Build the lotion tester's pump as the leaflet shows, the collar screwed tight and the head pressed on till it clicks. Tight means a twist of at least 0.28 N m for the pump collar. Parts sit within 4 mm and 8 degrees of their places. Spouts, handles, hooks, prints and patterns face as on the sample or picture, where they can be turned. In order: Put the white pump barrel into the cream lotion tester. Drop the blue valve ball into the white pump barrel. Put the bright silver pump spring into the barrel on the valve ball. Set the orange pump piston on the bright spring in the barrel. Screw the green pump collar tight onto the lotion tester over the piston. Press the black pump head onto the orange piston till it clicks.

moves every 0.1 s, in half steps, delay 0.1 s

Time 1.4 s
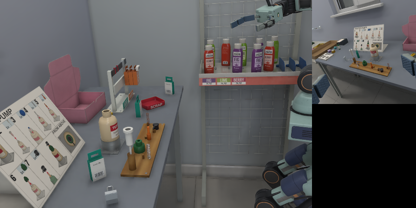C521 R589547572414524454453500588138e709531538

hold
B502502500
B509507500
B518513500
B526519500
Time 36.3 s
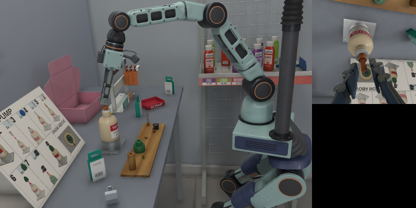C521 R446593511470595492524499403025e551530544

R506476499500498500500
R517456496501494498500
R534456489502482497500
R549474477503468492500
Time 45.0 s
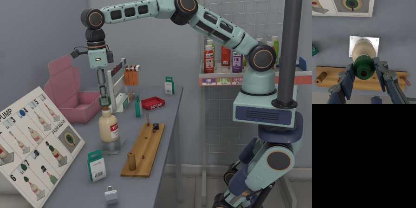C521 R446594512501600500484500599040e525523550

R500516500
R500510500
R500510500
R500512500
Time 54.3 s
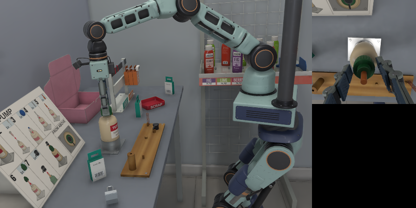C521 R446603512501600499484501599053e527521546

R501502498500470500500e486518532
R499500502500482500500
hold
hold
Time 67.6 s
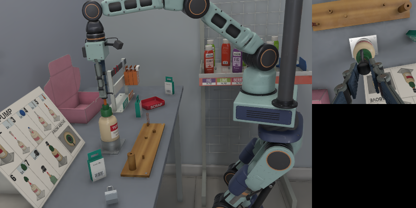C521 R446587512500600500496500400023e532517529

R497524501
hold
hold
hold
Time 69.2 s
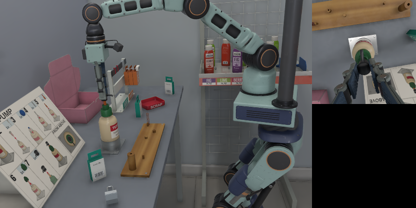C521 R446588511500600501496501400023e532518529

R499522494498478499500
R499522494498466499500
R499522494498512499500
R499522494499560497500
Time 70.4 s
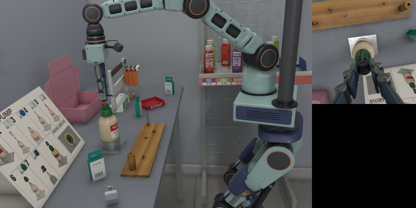C521 R446588511499600500496500400023e532517529

R499524494499466497500
R499524494498514499500
R501524496498562499500
R499524494499534497500
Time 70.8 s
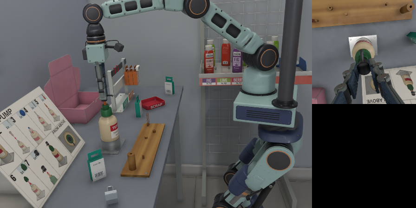C521 R446588511499600500487500401023e533517529

R499524494499486497500
R499524494499474497500
hold
hold
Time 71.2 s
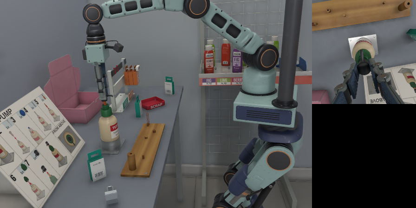C521 R446588511499600501495501400023e532517529

R499524494498478499500
R499526494498466499500
R499524494499514497500
R499522494498560496500
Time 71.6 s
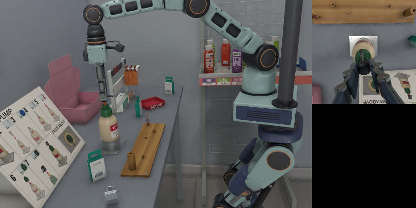C521 R446589511499600500501501400023e532517529

R499520494498534499500
R499518494498484499500
R499518494498474499500
hold
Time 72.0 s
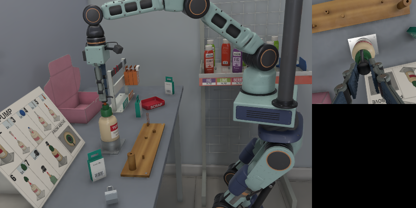C521 R446590511500600500495500400023e532517529

hold
R499508497
R499500502
R501494503
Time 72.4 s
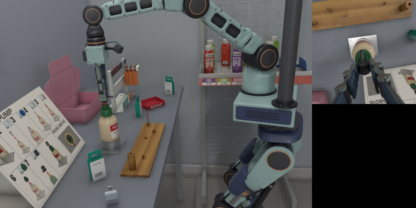C521 R446589511500600500496500400023e532517529

R499490502
R499492502
hold
R500496500
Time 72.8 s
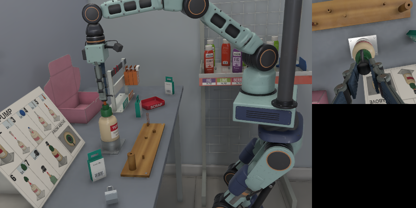C521 R446589512500600499496499400023e532517530

hold
R500496500500500500515
hold
hold
hold
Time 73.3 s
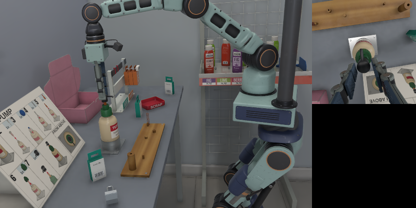C521 R446588512500600499496499400038e532517530

hold
hold
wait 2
R508484503501498506500
R514466504500496514500
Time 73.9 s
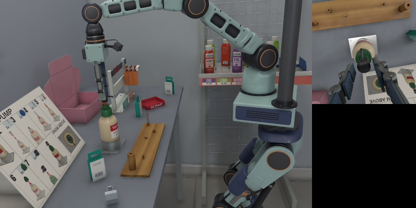C521 R446588512500600500496500400039e534515530

R521462504499494523500e577424500
R524476506499494531500e593418503
R527486506499492535500
R528490509500492536500
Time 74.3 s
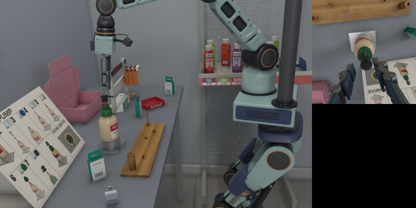C521 R450582513481598499500499400039e553498531

R530494510499492535500
R529498507500492533500
R533496507499492531500
R534498506500494526500
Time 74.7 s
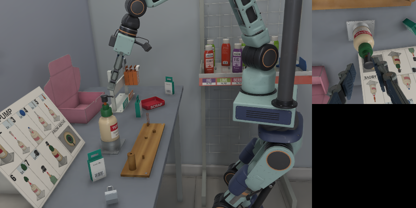C521 R457580515456590496507499400039e572488537

R523500505499496516500
hold
hold
hold
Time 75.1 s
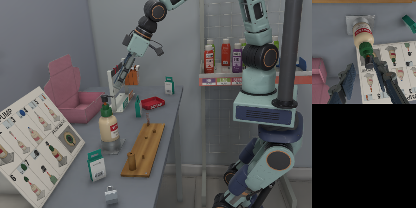C521 R461580516447585495510500400039e577486539

R513480502
R525462502
R529452502
R527460503
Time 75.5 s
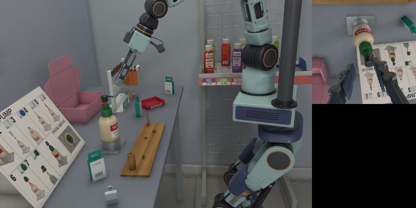C521 R463576516447585495509499400039e580485540

R515476503
hold
hold
hold
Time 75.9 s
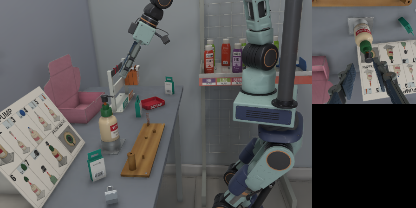C521 R467570516447585495510500400039e585484543

hold
hold
hold
hold
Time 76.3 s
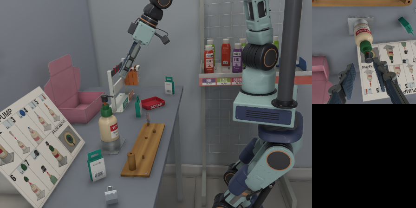C521 R467570516447585495509500400039e585484543

hold
hold
hold
hold
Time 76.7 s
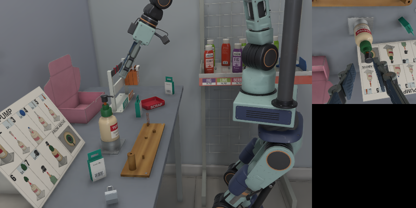C521 R467570516447585495509500400039e585484543

done
